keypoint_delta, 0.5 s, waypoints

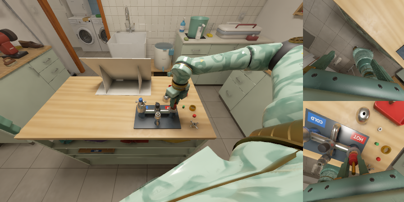R 123 416 354, 0 100 0, 81 0 58, 24. L -430 258 99, 0 100 0, 89 0 45, 110. Base. Head -27 48. Camera 538, 0 75 67, 100 0 0

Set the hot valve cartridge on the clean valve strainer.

R500514500519499515480499487 L500500500 B500500500
